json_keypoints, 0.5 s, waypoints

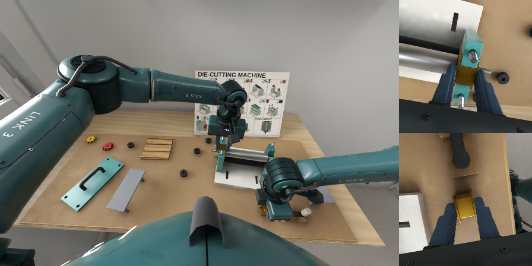R 281 -209 41, 0 -17 -99, -100 0 0, 26. L 458 -69 126, 0 1 -100, 15 99 1, 26. Base. Camera 111 3 540, 71 2 -71, 3 -100 0
{"right": {"points": [281.3, -189.1, 159.2, 304.1, -209.4, 40.9, 257.6, -209.4, 41.1]}, "left": {"points": [458.0, -69.8, 246.5, 461.9, -45.8, 126.7, 455.0, -91.8, 126.3]}, "base": [0.0, 0.0, 0.000]}

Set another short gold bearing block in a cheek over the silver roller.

{"right": {"points": [290.1, -192.8, 211.2, 302.4, -209.1, 92.5, 282.9, -213.3, 92.8]}, "left": {"points": [458.3, -62.9, 256.4, 463.4, -31.5, 136.7, 454.3, -92.3, 136.1]}}
